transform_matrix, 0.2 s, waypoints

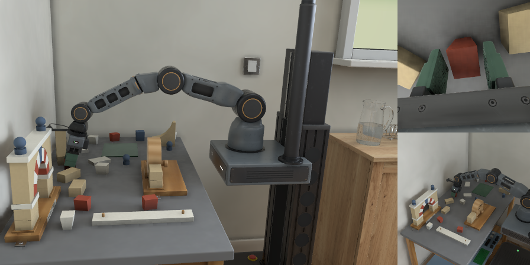R 724 -11 34, 26 4 -97, 15 -99 0, 48. Base. Camera 504 1375 510, -18 -95 -25, -98 17 5
matrix: 0.955 0.150 0.257 0.724 0.145 -0.989 0.038 -0.011 0.260 0.001 -0.966 0.034; gripper: 0.048
base: 0.000 0.000 0.000

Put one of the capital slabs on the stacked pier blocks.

matrix: 0.954 0.150 0.259 0.726 0.145 -0.989 0.038 -0.011 0.262 0.001 -0.965 0.021; gripper: 0.008
